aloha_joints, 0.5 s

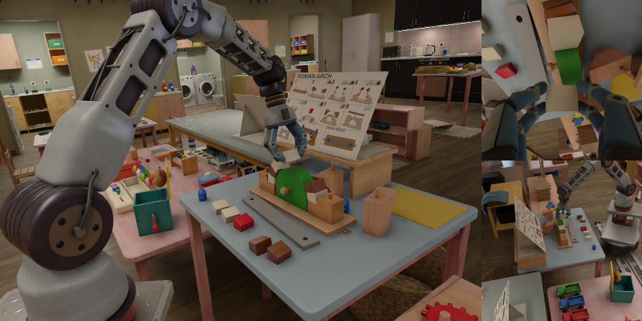R joints 36 37 81 -17 67 40, 771 -416 183, -22 -17 -96, 37 -92 8, 42, tips 18 -29 146, 18 29 146, -18 29 146, -18 -29 146. Torso joints 332. Base. Camera -126 -319 472, 95 5 -31, 2 -100 -9
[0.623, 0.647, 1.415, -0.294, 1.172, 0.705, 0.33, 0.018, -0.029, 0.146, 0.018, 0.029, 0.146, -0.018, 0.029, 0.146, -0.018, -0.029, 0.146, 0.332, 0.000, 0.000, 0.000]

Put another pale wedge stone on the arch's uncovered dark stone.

[0.702, 0.727, 1.381, -0.372, 1.164, 0.479, 0.21, 0.018, -0.014, 0.143, 0.018, 0.009, 0.140, -0.018, 0.009, 0.140, -0.018, -0.009, 0.140, 0.332, 0.000, 0.000, 0.000]
